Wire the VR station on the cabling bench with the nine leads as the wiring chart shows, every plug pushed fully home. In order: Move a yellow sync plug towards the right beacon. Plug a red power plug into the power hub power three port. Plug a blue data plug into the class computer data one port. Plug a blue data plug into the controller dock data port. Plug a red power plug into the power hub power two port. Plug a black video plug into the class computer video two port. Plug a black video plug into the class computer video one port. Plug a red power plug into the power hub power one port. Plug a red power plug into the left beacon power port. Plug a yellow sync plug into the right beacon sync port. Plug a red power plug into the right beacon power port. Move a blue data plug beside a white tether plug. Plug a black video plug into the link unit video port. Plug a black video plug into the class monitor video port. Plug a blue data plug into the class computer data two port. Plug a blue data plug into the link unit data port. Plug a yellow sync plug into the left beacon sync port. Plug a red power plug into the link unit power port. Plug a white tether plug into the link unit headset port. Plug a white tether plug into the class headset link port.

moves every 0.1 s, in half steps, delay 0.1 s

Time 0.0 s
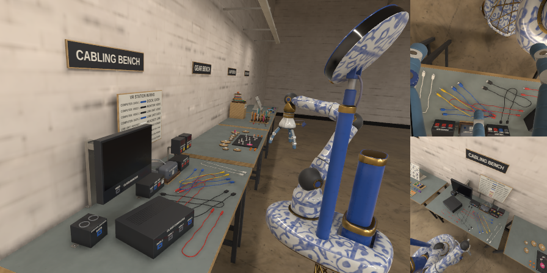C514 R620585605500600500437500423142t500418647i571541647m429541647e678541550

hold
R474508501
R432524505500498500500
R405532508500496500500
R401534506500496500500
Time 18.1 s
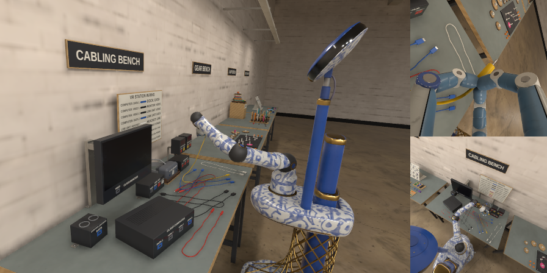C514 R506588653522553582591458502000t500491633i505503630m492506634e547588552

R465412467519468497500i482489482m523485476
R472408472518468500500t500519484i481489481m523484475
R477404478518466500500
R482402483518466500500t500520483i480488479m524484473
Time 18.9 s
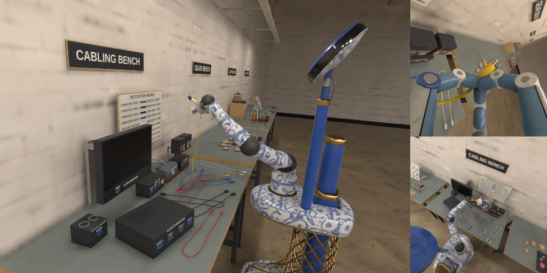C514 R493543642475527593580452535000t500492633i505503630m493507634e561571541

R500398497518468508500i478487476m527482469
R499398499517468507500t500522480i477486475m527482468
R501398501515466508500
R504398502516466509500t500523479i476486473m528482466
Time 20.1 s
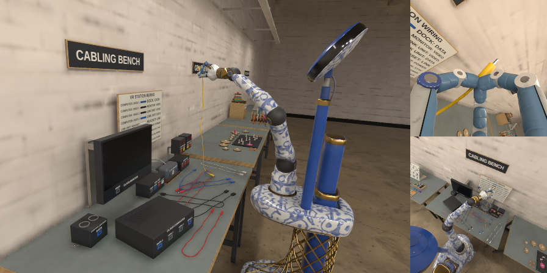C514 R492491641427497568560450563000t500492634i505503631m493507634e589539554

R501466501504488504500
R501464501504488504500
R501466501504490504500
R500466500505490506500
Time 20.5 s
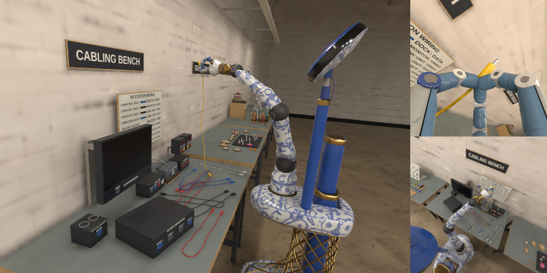C514 R493483641421493561556450566000t500492634i505503631m493506634e593534560

R500466500504488504500
R501462501503486506500
R500448503505482509500
R500434503507480510500t500519484i480488481m523484475
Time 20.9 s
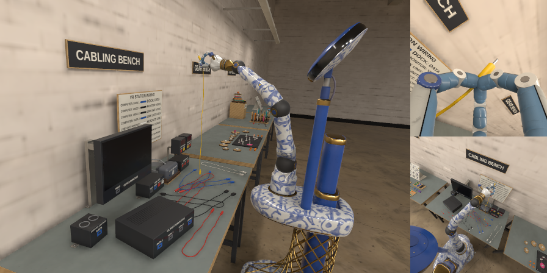C514 R492474641416487552551450570000t500492634i505503631m493506634e597530571

R504438504504484507500t500521481i478487477m525483470
R504454502t500523479i476486474m527482467
R500476497t500524478i475485472m528481465
R497494497501498501500t500521481i478487477m525483470
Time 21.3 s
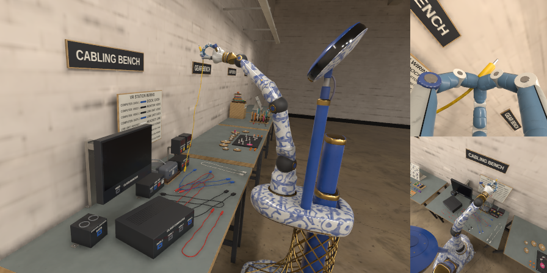C514 R493463641412483545547451573000t500492634i505503631m493507634e596529578

Rt500518485i481489482m523485476
hold
hold
B500497500
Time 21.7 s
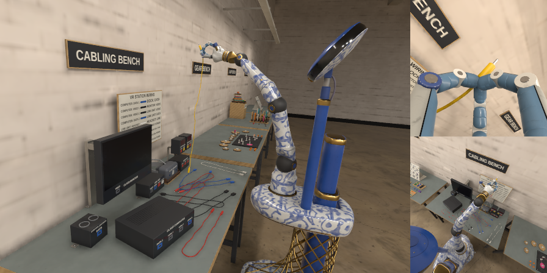C514 R493462641412482544547451573000t500492634i505503631m493507635e596529579

B499492500
B498486500
B497479500
B496473500
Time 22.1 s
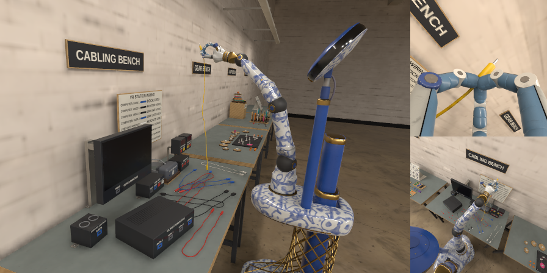C514 R494462645412482544547451573000t500492634i505503631m493507635e598529584

B495467500
B494461500
B493457500
B492453500
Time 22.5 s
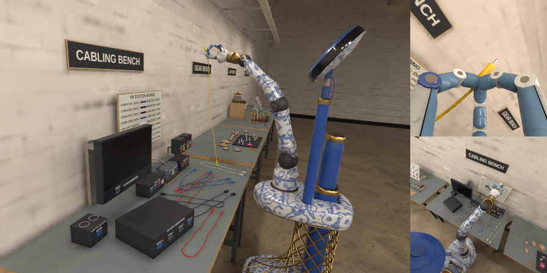C514 R501462656412482544547451573000t500492634i505503631m493507635e604529595

B492451500
B492448500
B492446500
B492446500
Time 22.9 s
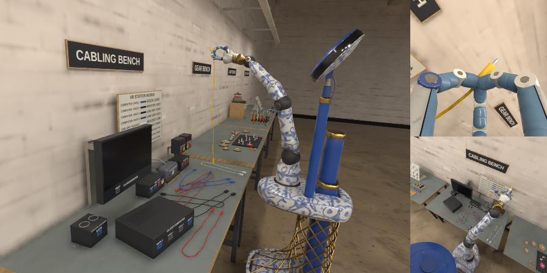C514 R512462678412482544547451573000t500492634i505503631m493507635e617529620

B492448500
B492449500
B492452500
B493455500
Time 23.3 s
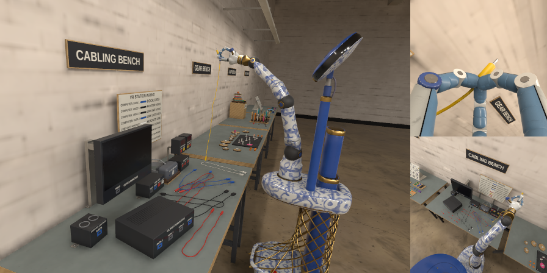C514 R522462697412482544547451573000t500492634i505503631m493507635e625529635

B493458500
B494463500
B495469500
B496475500
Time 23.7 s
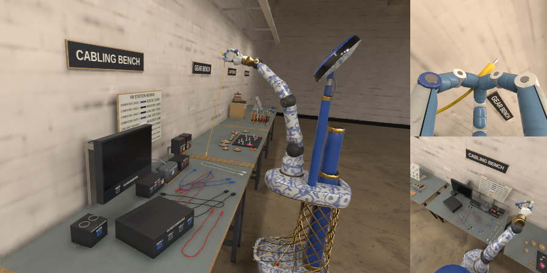C514 R531462714412482544547451573000t500492634i505503631m493507635e634529652

B497481500
B498488500
hold
hold
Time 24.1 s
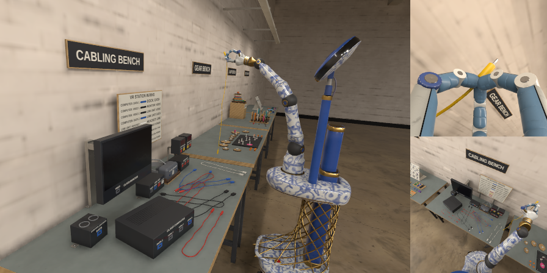C514 R535462721412482544547451574000t500492634i505503631m493507635e638529659

hold
hold
hold
hold
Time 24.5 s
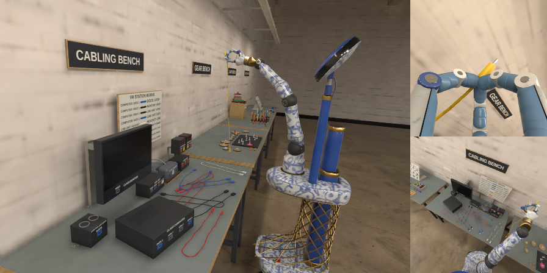C514 R535462721412482544547451573000t500492634i505503631m493507635e638529659

hold
hold
Re488504492
Re480508486
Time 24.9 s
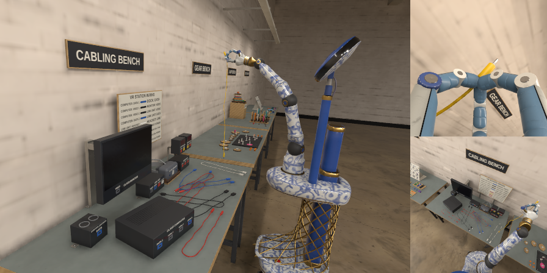C514 R535462721412482544547451573000t500492634i505503631m493507635e638529659

Re477510486
R503500489500498500500
R507502466500494500500
R511504450499492499500
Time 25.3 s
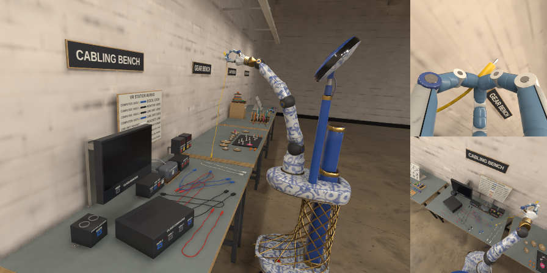C514 R535462720412482543546451574000t500492634i505503631m493507635e635531656

R510504445499492496500t500519483i480488480m524484474
R509506447499490496500t500521481i478487477m526483470
R510506445499490499500t500523478i476486473m528482466
R510504445499490499500t500524477i475485471m528481464
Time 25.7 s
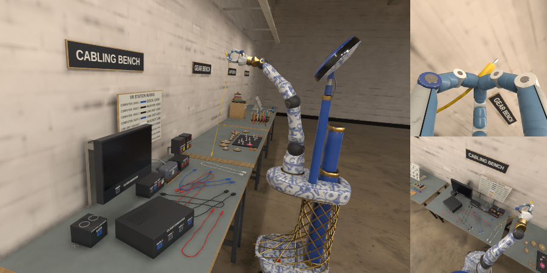C514 R537463708409484537540450577000t500492634i505503631m493507635e641530650

R510506445500490497500
R510506448499492496500
R511504447499492496500
R509504447499490499500
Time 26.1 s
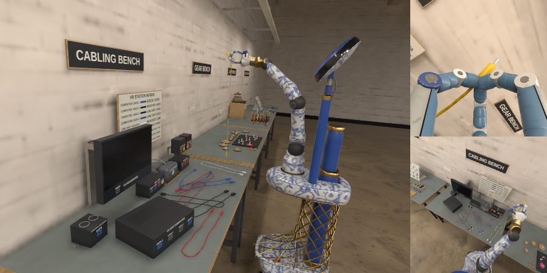C514 R540465694406486530533450580000t500492634i505503631m493507635e647531642

R509504447499490499500
R509506447500490497500t500521481i478487477m526483470
R510506445500490497500t500518485i481489482m523484476
R510504445497490497500
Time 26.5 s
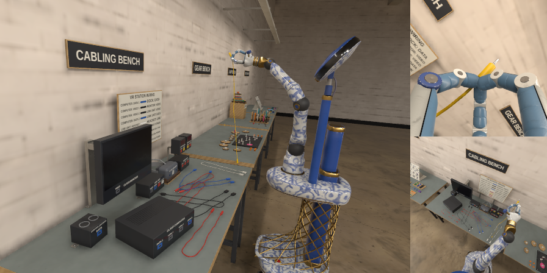C514 R542466684404487524527450582000t500492634i505503631m493507635e650532638

R509504447497490497500
R504518456499494496500t500519484
R499540472499498493500e520510474
R487562474498500491500
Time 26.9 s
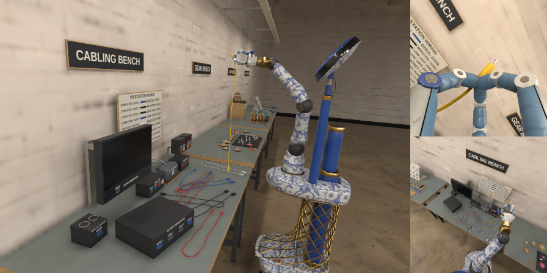C514 R544468672402490518521451584000t500492634i505503631m493506635e653533632

R476576468498502489500t500520483i480488480m524484474
R464578454496504487500t500521480i478487476m526483469
R455570441495502486500t500523478i476485473m528481466
R445566439495502486500t500524477i475485471m529481464
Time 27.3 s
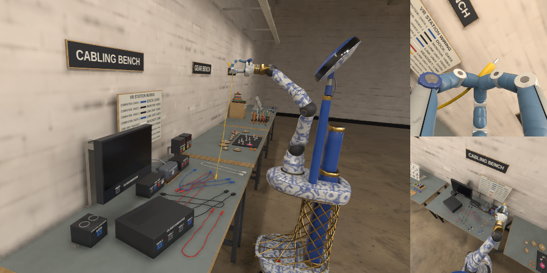C514 R539484665402497519518451585000t500492634i505503631m493507635e655538623

R441566446496504487500
R438568461496504487500t500521480i478487476m526482469
R437574484496502487500t500519484i481488481m523484475
R441578512496502487500t500521482i479487478m525483472
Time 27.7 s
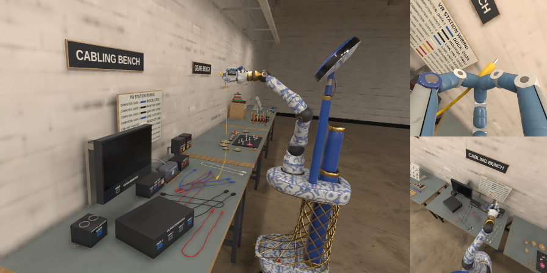C514 R526499653403508522515451586000t500492634i505503631m493507635e646545616

R449578533496502487500t500522479i477486474m527482467
R459576550496502487500t500524476i475485470m529481463
R471576564494502487500t500524477
R479574570494502487500
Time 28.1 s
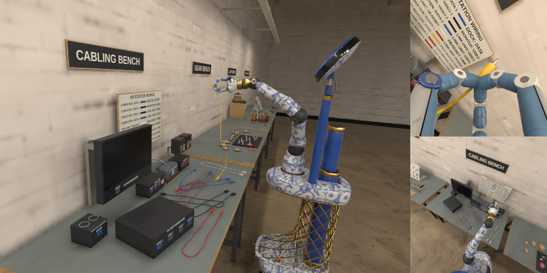C514 R514517659404518523512452587000t500492634i505503631m493507635e639546617

R483572571496502487500
R486572571496502487500
R489574572495502486500
R491576567494502487500
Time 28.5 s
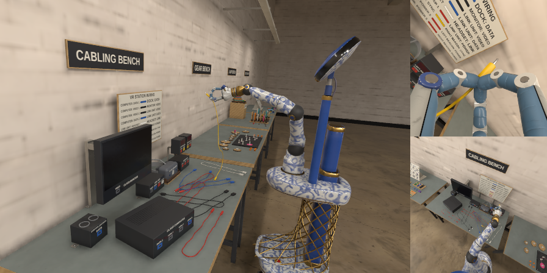C514 R510536676407529524509455589000t500492634i505504631m493507635e635542626

R491580565494502487500
R492584560496502487500
R495586558496504487500
R496586555494504487500
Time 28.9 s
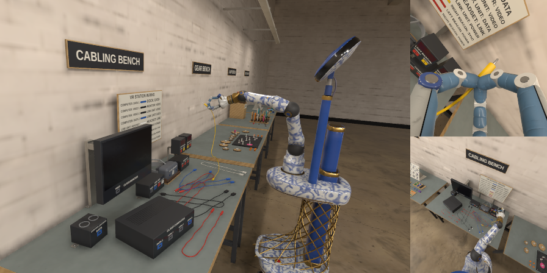C514 R507554691411538524506457590000t500492634i505504631m493507635e631539633

R496586555494502487500
R495586558496502487500
R494586556496502487500
R494588556494502487500e473494559
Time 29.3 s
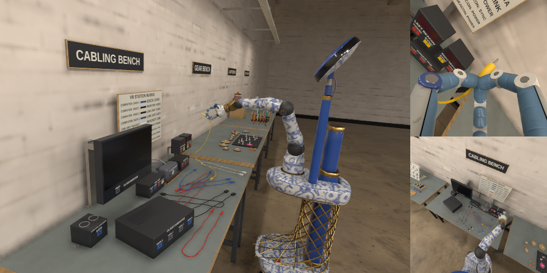C514 R506572702415546525505459591000t500492634i505504631m493507635e626539639

R494590556494504487500e487482587
R497584556495502488500e488486594
R494582554495502488500e480498585
R493584555494502487500e472510576
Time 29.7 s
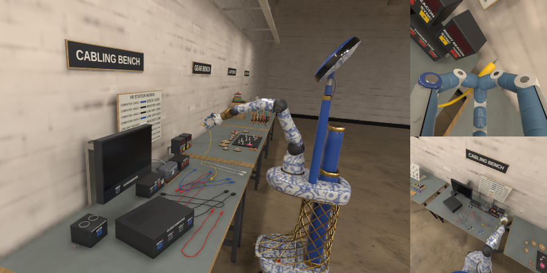C514 R504594716421556524503463593000t500492634i505504631m493507635e619538660

R491584556494502487500e465520569
R494588551495502488500e464524562
R499594544495502488500e467526559
R502596536495502488500e471528558
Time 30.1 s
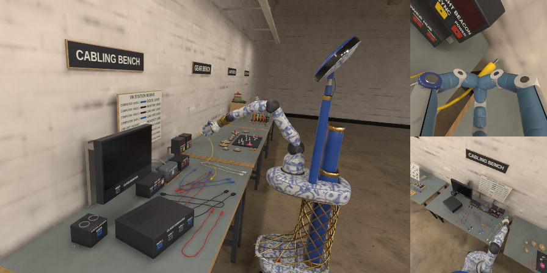C514 R503611726426563524501466594000t500492634i505504631m493507635e613541670

R507598529494502487500e474530555
R510600523494502487500e476532551
R512602519495502488500e476536548
R509602516495502488500e473540548
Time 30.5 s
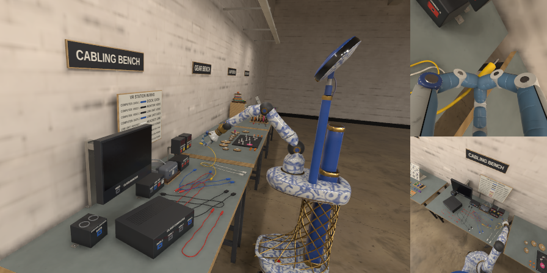C514 R504634733433571522500470595000t500492634i505504631m493507635e607548683

R503600519495502488500e470548548
R490590519493502490500t500522479i477486474m527482467e463558536
R471572521495502491500t500524477i475485471m529481464e453566513
R462548518496502493500e453564499
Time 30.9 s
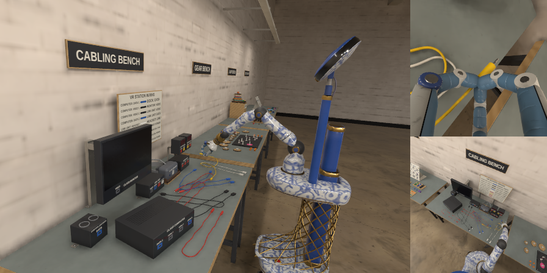C514 R504656737440577520499474597000t500492634i505504631m493507635e600559692

R464528514
R477512510
R490502504t500523478i476485473m528481466
R497498500t500521481i478487477m526482470
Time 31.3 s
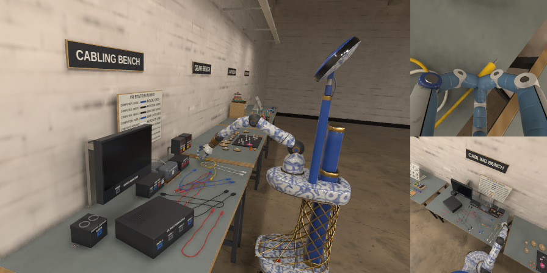C514 R497663740443580519499476597000t500492634i505504631m493507635e592570692

Rt500519484i481488481m523484475
hold
hold
R499486501
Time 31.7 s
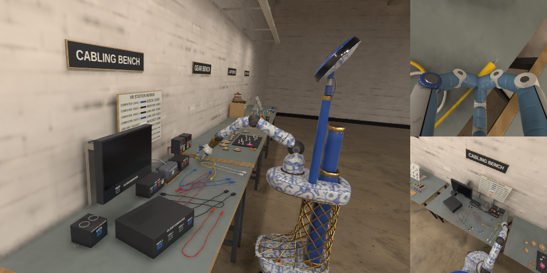C514 R497663740442579519499476597000t500492634i505503631m493507635e592570692

R496480501
R490498504
R486524505
R490532504
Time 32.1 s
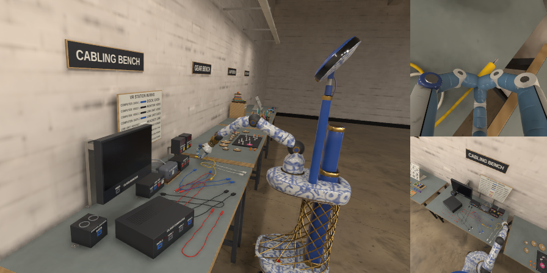C514 R496661740442579519499476597000t500492634i505503631m493507635e592571691

R499522501
R500510500500500500500
R500502500
hold
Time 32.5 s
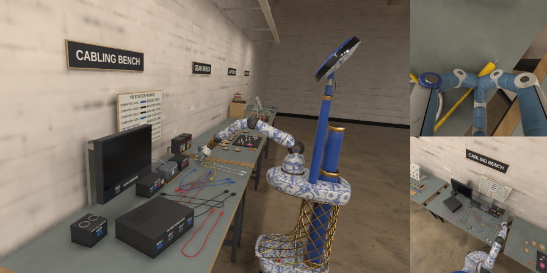C514 R495667741443580519499476597000t500492634i505503631m493507635e590575692

hold
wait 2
Rt500516486i483490484m520486478
Rt500506492i494496492m509492488
Rt500493497i507504500m495500496
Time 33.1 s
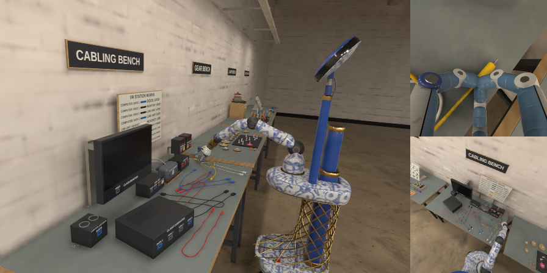C514 R495667741443580519499476597000t500492634i505503631m493507635e590575692

Rt500488499i512507501m490503498
Rt500488500i512507503m489504500
Rt500493501
Rt500498500
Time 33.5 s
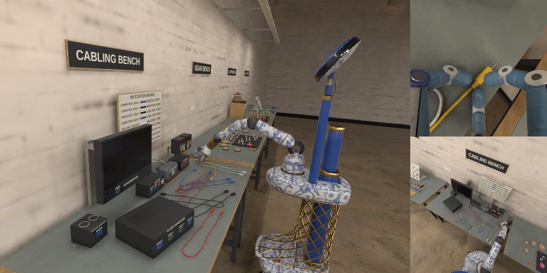C514 R495667741443580519499476597022t500480632i516509632m484509632e590575692

Rt500501500i501500500m499501500
Rt500501500
R500498500m501500500
R501484499500502500500
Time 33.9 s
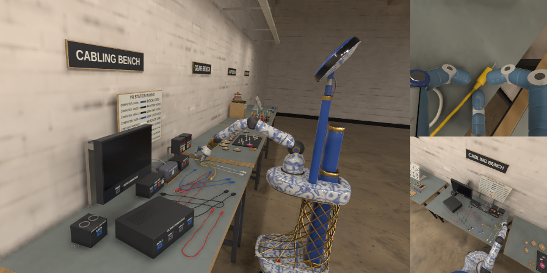C514 R495667741443580519499476597025t500480633i518510632m482510632e590575692

R504462499500504500500
R517444492500510500500
R539436487500520500500
R555432480500526500500
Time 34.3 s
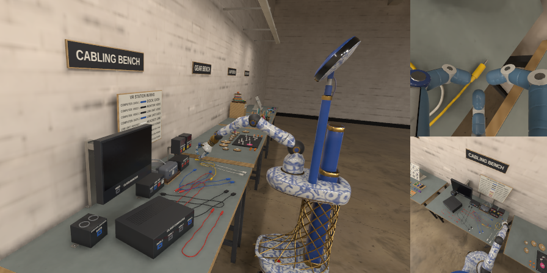C514 R499656739444579524507476597024t500480633i518510632m483510632e593565685

R562432476499526499500
R558438478500526497500
R552446480500524497500
R542456484500520497500
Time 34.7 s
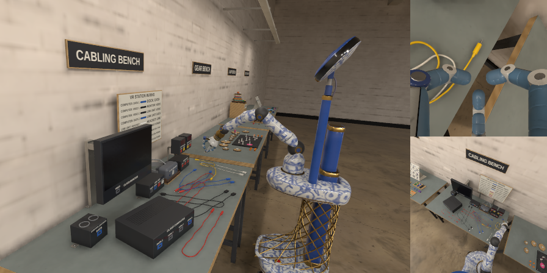C514 R510643735449579533523476594024t500480633i518510632m483510632e598555674

R532466490500514500500
R519480494501510499500
hold
R501500499
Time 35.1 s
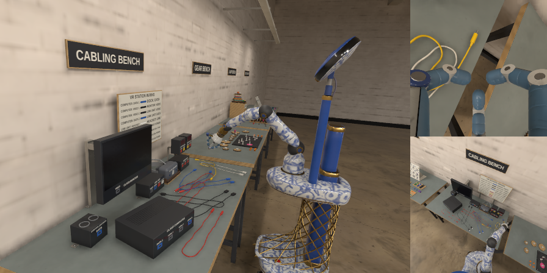C514 R516637733452579537531476592024t500480633i518510632m483510632e603550665

hold
hold
B500501500
B501506500
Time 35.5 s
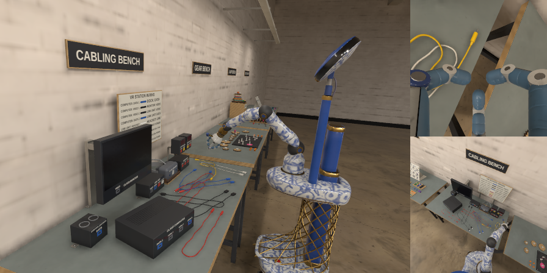C514 R516637733453580538532476592024t500480633i518510632m483510632e602551664

B502514500
B503522500
B504528501
B505534501
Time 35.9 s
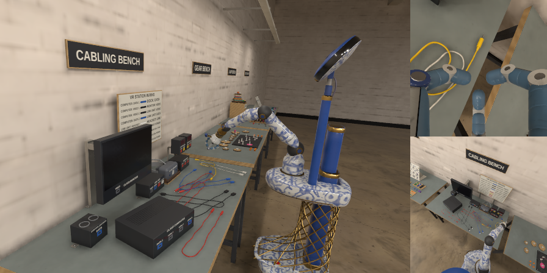C514 R512637725453580537532476592024t500480633i518510632m483510632e598551655

B505540500
B506545500
B507550501
B507554501
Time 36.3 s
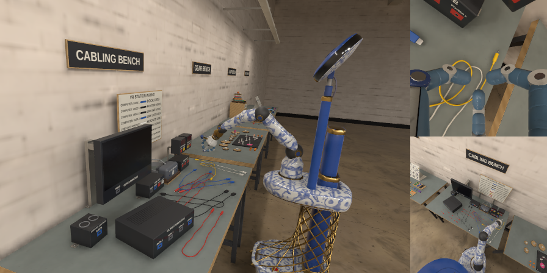C514 R505637710452580537531476592024t500480633i518510632m483510632e592551643

B508556501
B508557501
B508558501
B508558501
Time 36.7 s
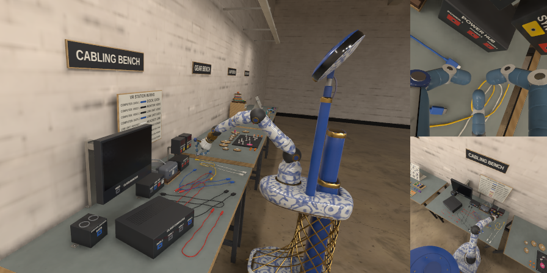C514 R492637684452580537531476592024t500480633i518510632m483510632e578551615

B508556501
B507554501
B507551501
B506547500
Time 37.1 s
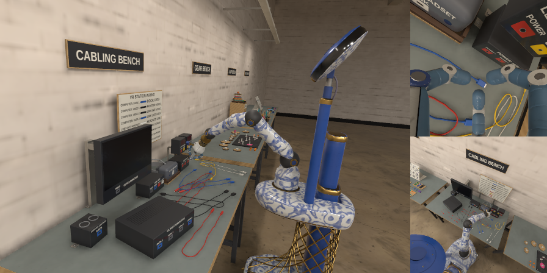C514 R481637662452580537531475592024t500480633i518510632m483510632e567551593

B506542500
B505536501
B504529501
B503523500
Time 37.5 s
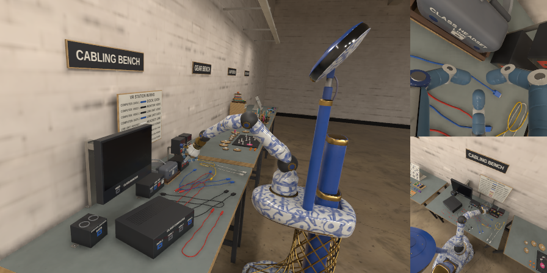C514 R474637648452580537531475592024t500480633i518510632m483510632e562551581

B502516500
B501508500
hold
hold
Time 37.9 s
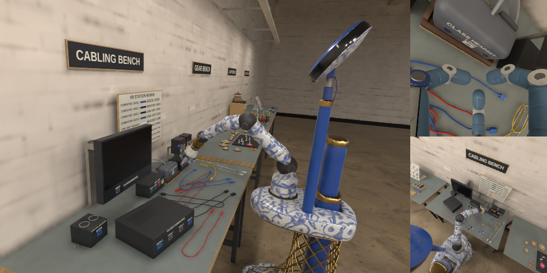C514 R472637643452580537531475592024t500480633i518510632m483510632e558551574

hold
hold
R514488495
R532478490
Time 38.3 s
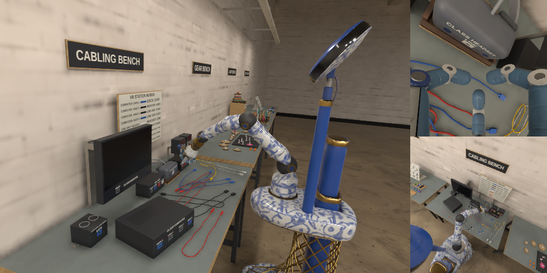C514 R472637643452580537531476592024t500480633i518510632m483510632e558551574

R548468484
R553462482
R551462481
R543466485e538476474
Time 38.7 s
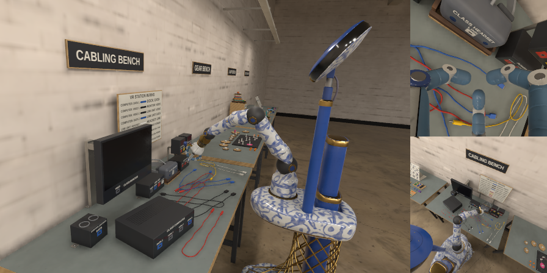C514 R482629639452579537531476592024t500480633i518510632m483510632e567543571

R533476489e527486476
R522484491
R511492498
hold
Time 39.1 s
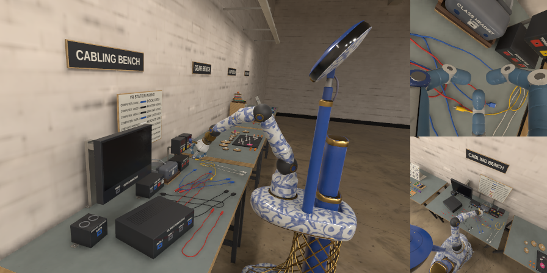C514 R489624637452579537531476592024t500480633i518510632m483510632e575538567

R500500500
hold
hold
R497500500499502501500
R490502495494508508500
